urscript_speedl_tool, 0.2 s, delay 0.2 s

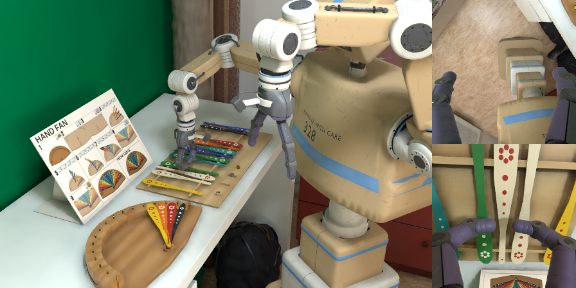R -102 908 1591, 0 100 0, -40 -1 -92, 19, tips 0 -18 130, 0 18 131. L 108 510 939, 0 100 0, -44 0 90, 126, tips 0 75 146, 0 -74 147. Base. Camera 1678, 0 46 89, 100 0 0

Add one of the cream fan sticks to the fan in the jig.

speedl(in_tool([0.003, -0.003, 0.054, 0.00, 0.00, 0.00]), a=5) # right
rq_move(217) # right
set_thumb([0.000, 0.000, 0.000]) # right
set_index([0.000, 0.000, 0.000]) # right
speedl(in_tool([0.000, 0.000, 0.000, 0.00, 0.00, 0.00]), a=5) # left
rq_move(0) # left
set_thumb([0.000, 0.000, 0.000]) # left
set_index([0.000, 0.000, 0.000]) # left
set_base([0.000, 0.000, 0.00])
